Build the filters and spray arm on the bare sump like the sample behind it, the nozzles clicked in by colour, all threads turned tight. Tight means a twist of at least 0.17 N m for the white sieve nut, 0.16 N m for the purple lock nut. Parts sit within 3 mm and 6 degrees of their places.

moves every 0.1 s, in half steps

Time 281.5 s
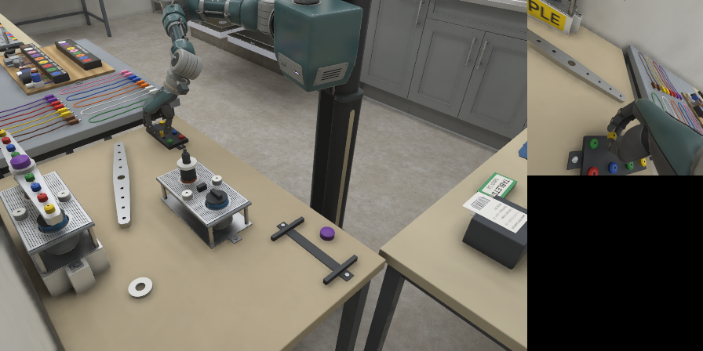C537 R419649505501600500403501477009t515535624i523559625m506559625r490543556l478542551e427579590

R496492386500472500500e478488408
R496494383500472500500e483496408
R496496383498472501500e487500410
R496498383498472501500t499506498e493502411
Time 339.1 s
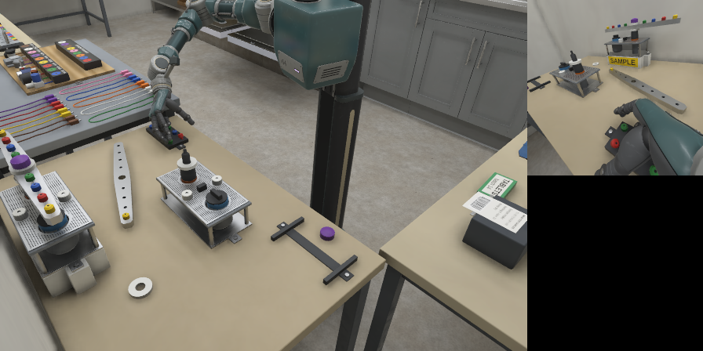C537 R432651511559572465450499414096t515490623i523601626m506605625r490541566l479539559e445589620

R506486495507484515500t500516501i500491500m500488500
R506492495512478521500t500512500m500488500
R506496495513474526500t500510500i501494499m500488500
R506496495511474527500t500513500i501491500m500488500
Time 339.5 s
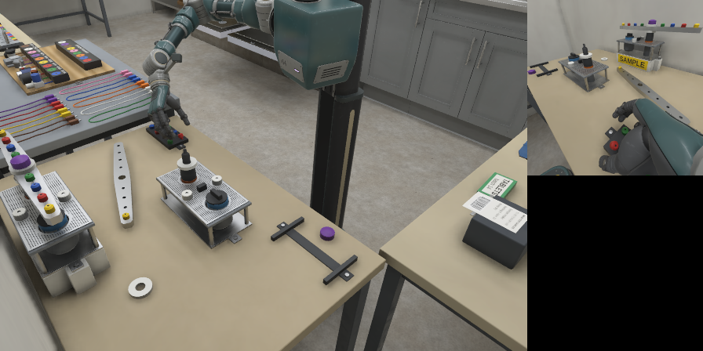C537 R433649510553582478462499407067t515508624i523591626m506590625r490541566l479539559e442587617

R509498495510474525500t500514500i500490500m500488500e486486486
R509498495508476527500i500489500m500488500e487482487
R509498495506474526500t500509500i500489500m500488500
R508498497506474526500t500507500i500488500m500488500
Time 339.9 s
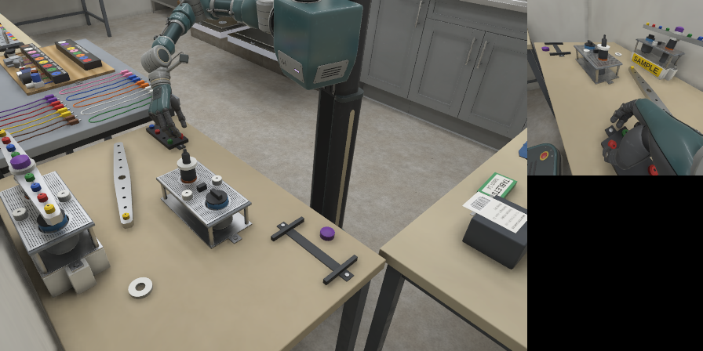C537 R433649510539592492480500402039t515522625i524577626m506575626r490541566l479539559e439584614

R508500497506474526500t500502500m500494500
R509502498504474527500t500503500i500493500m500496500
R509500498501476527500t501506499i500496499m500496499r500500499
R509500498500476528500t500501500m500499500r500499500
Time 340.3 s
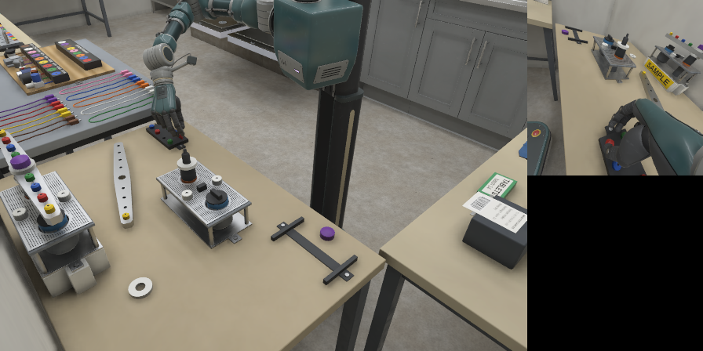C537 R434650510521598500498500400025t515527625i524568626m506567625r490541566l479539559e438583612

R507502499500474528500i500499500
R507504499498474527500t500498500m500501500
R506508498499480521500
R506510498498488514500
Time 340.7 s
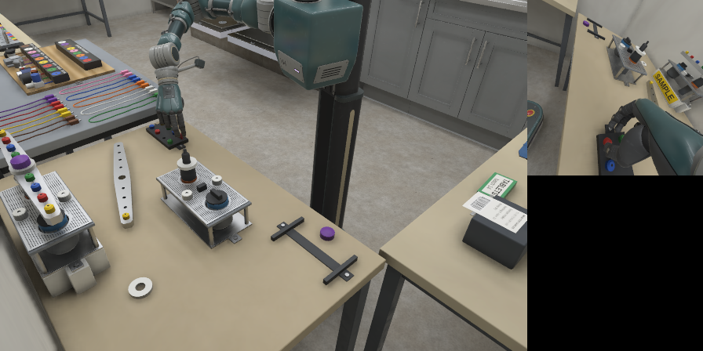C537 R434651510503600501515500401025t515527624i524567626m506567625r490540566l479539559e438583612

R504508499498494507500
R503502500500498503500
hold
hold
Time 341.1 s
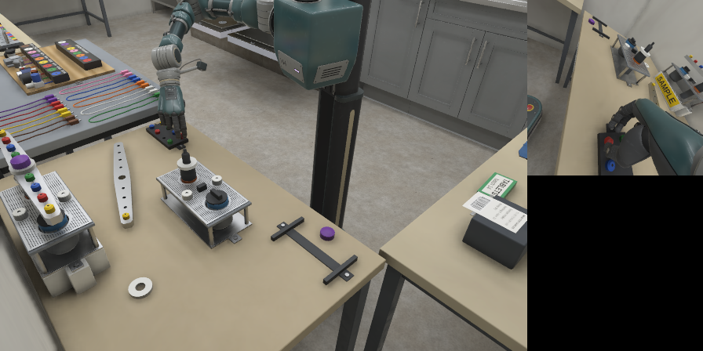C537 R434652510499600501518501402025t515527624i524567626m506567625r490540566l479539559e438584612

R502476499
R502452499
R503438500
R504438499
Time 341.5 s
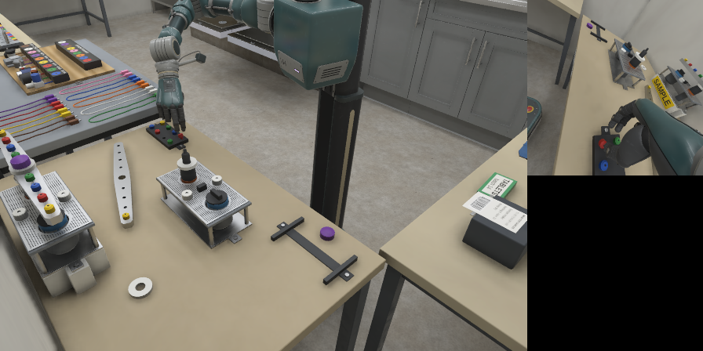C537 R434644510499600500518501402025t515527624i524567626m506567625r490540566l479539559e438581613

R503440498
R500444497e504478505
R502464499e502484503
Re502490503
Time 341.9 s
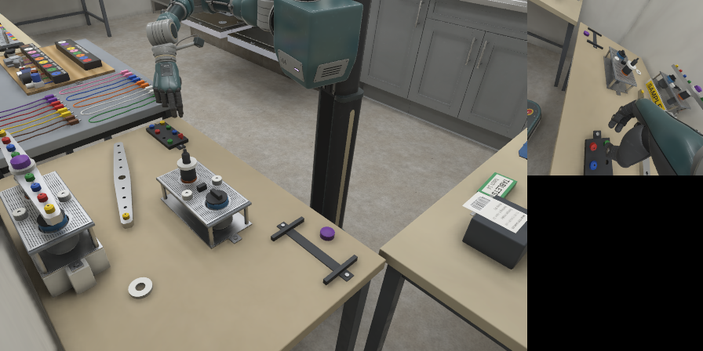C537 R434633510499600500517500402025t515527624i524567626m506567625r490540566l479539559e439577613

hold
hold
hold
Rt500496501i500506501m500496498
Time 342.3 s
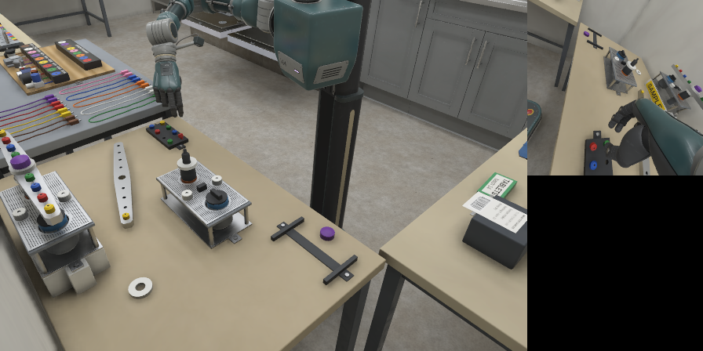C537 R434633510499600500517501402025t515527624i524567626m506567625r490540566l479539559e439577613

Rt500484502i498519502m499484486
Rt500472501i496530500m499479470
Rt500469499i492530497m500482458
Rt500476497i494521496m501492465
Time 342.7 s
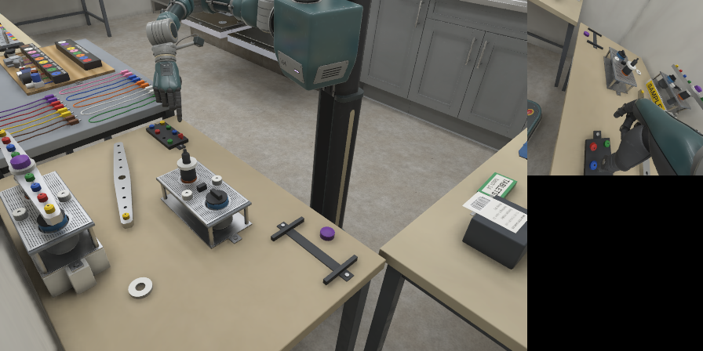C537 R434633510500600500517501402059t515497625i518599626m506544588r490540566l479539559e439577613

Rt500486497i495511497m501497483
Ri498504499m500499494
Rm500500497
hold
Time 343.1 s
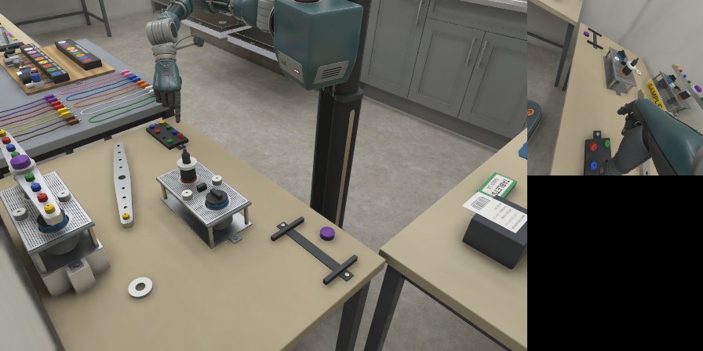C537 R434633510500600500517501402071t515488623i515606624m506543576r490540566l479539559e439577613

R503498500500498500500t500507501i500497501m500501498
R498498501500492500500t500513502i500492502
R496500501500486500500t500516501i500489501
R496520501500478500500t500513500i500488501
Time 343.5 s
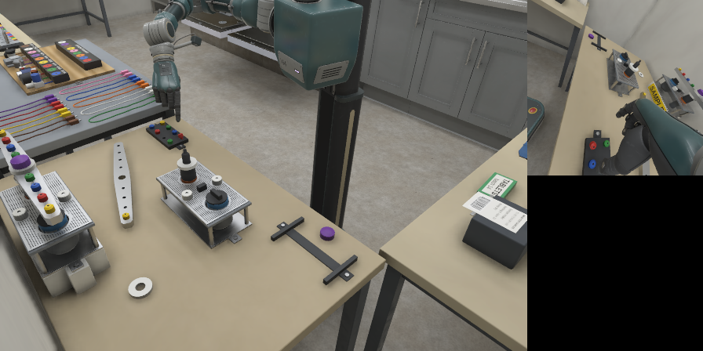C537 R433633510500600500524500403052t515502625i515596626m506544575r490540566l479539559e439577613

R498538501500470500500t500510500i500489500
R500548500500470500500t500511500i500488500
R502542499498478501500t500514500i500489500
R504526499498488501500t500513500i500489500
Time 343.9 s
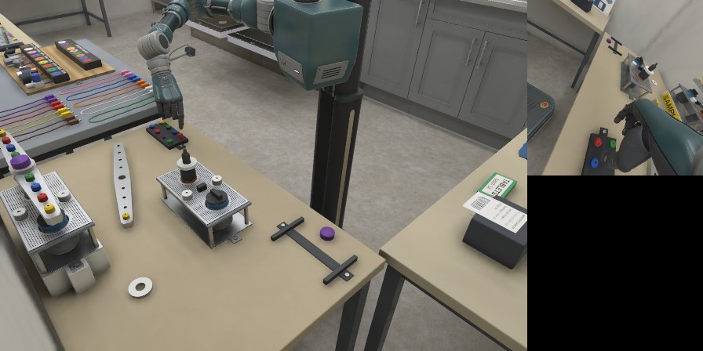C537 R433642510500600500542500409031t515516625i515582626m506544575r490540566l479539559e436581610

Rt500510500i500488500
Rt500499500i500495500
Rt500505499i500492499m500500499r500501499
Rt500500499i500497500m500500499r500501500
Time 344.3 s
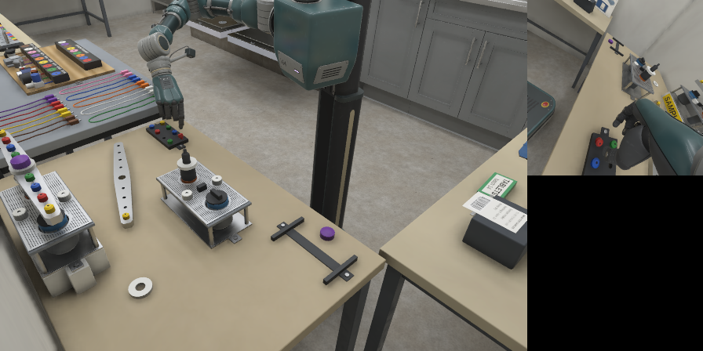C537 R433643511499600500542500409020t515522624i515572625m506544574r490540566l479539559e436582610

Rt500504499i500495499
Rt501514497i502485497m500500498r500500498l500500498
R500498500t500500501i500498500m500500501r499500500l501500500
Rt501509498i501491498m500500499r500500499l500500499
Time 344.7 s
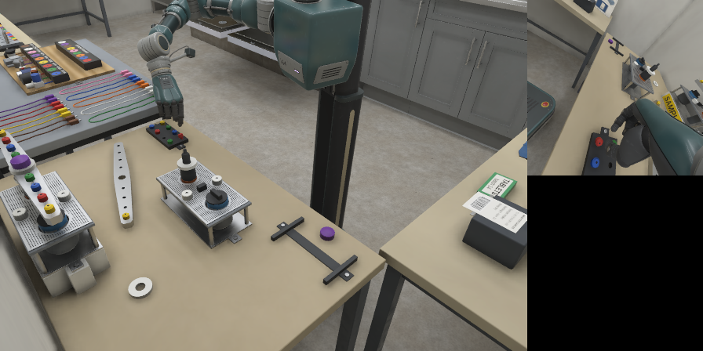C537 R432643511499600500542500409009t515529623i516564624m506543573r490540565l479539559e436582610

Rt499494502i498507502m500500502r500500501l500500501
Ri499505501r500500501l500500501
hold
R502496499502502499500t500499500i500501500
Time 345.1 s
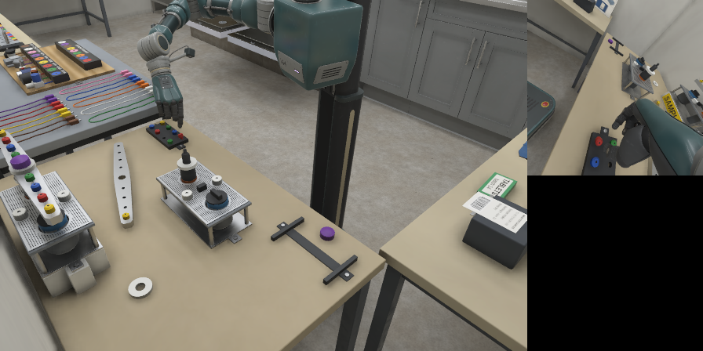C537 R432643511499600500542500409016t515525625i515569625m506543575r490540566l479539560e436582610

R502488499503510498500i500499500
R500488500502518493500
R500496500504528489500
R500504500504534486500
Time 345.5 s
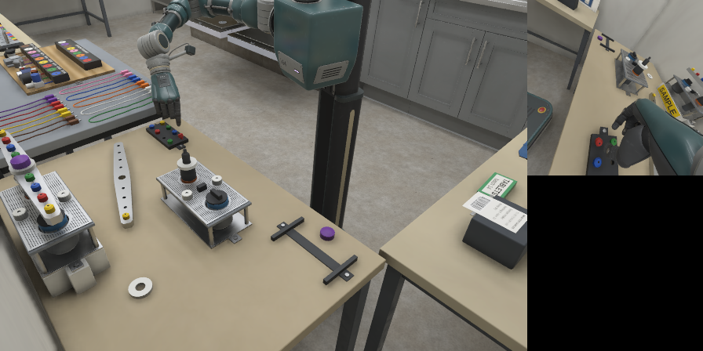C537 R432641511506600502528500404014t515526624i515568625m506543575r490540566l479539560e437581611

R500508500504536486500
R500508500503538488500e507496509
R500508500503538488500e507494509
R500506500502536486500
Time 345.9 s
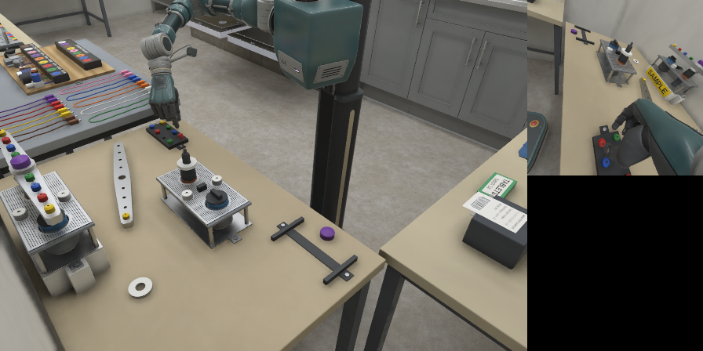C537 R432643511516599501502501400014t515526624i515568625m506543575r490540566l479539560e438580613

R500508500499536486500
R500508500499536486500
R501508502497536487500
R501506502497538487500
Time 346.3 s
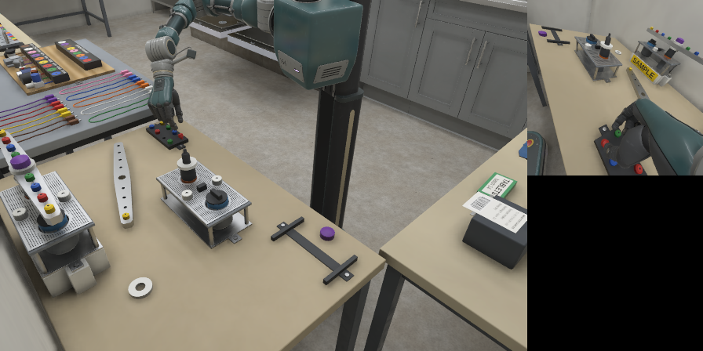C537 R432645511525597495479501402014t515526624i515568625m506543575r490540566l479539560e440581615

R501506502497538487500
R501508502494536487500
R501508502494536487500
R502508503493536488500
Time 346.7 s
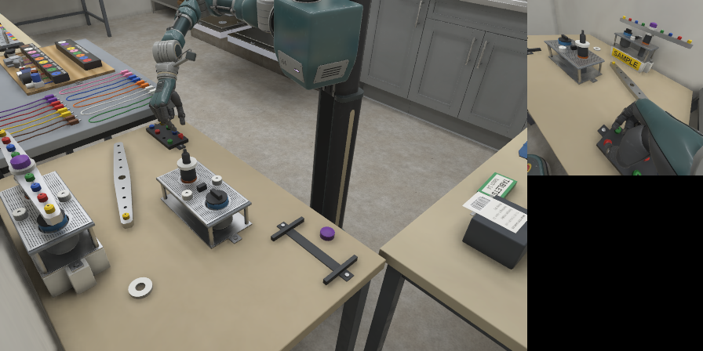C537 R432646511532593483451501413014t515526624i515568625m506543575r490540566l479539560e443582619

R501508502493536488500
R504510502493532491500
R503514500494526492500
R504512499496518495500
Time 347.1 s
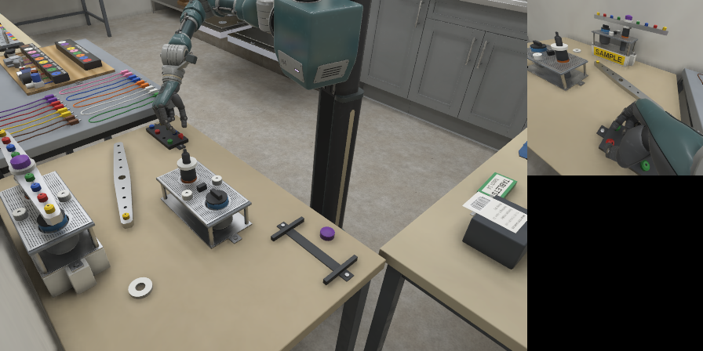C537 R432649511534589471434501425014t515526624i515568625m506543575r490540566l479539560e446584622

hold
hold
R503500500
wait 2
R501518502500512500500
